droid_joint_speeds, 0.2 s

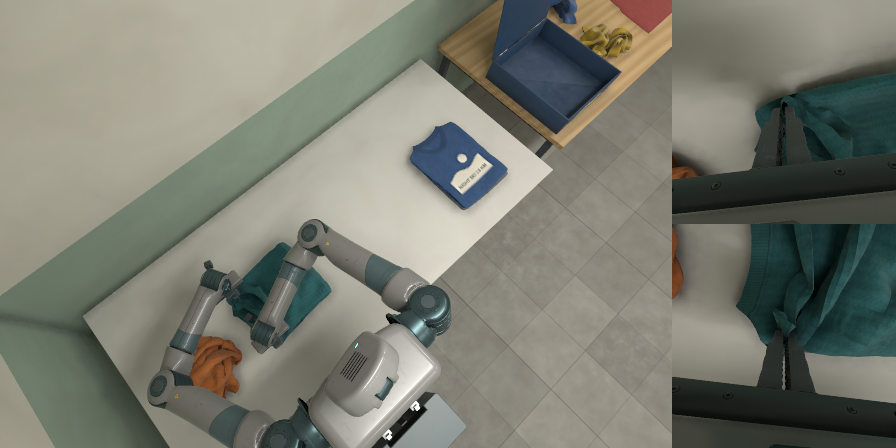R joints 69 -3 -108 104 66 -82 113, 366 120 823, 0 -4 -100, 0 -100 4, 4. L joints 60 30 -80 92 65 -84 61, 601 139 828, 1 -3 -100, 0 -100 3, 5. Torso joints 802. Base. Camera 110 50 2425, 26 -23 -94, -67 -74 -1

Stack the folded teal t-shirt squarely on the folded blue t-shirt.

[-0.06, 0.18, 0.06, 0.19, -0.24, 0.25, 0.01, 0.78, 0.09, -0.12, -0.12, -0.06, -0.09, -0.25, 0.10, 0.78, 0.000, 0.000, 0.000, 0.00]
